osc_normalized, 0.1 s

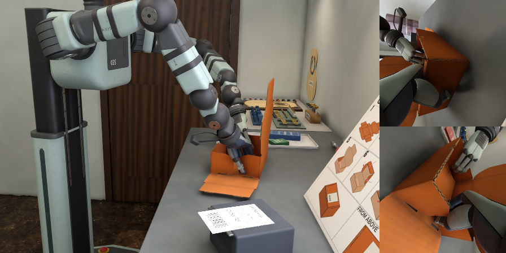R 550 -85 17, 30 -7 -95, 24 97 0, 0, tips 11 35 104, 17 44 105, 3 44 104, -10 43 101. L 535 98 22, 47 2 -88, -4 100 0, 4, tips 12 -32 102, 14 -48 103, 3 -49 104, -10 -50 101. Base. Camera 677 -1060 390, -27 93 -25, 96 28 1

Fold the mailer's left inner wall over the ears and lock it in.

[0.001, 0.002, 0.000, 0.000, 0.000, 0.000, 1.00, 0.000, 0.000, 0.000, 0.000, 0.000, 0.000, 0.000, 0.000, 0.000, 0.000, 0.000, 0.000, 0.000, 0.002, -0.001, 0.000, 0.000, 0.000, 0.99, 0.000, 0.000, 0.000, 0.000, 0.000, 0.000, 0.000, 0.000, 0.000, 0.000, 0.000, 0.000, 0.010, 0.078, -0.030]
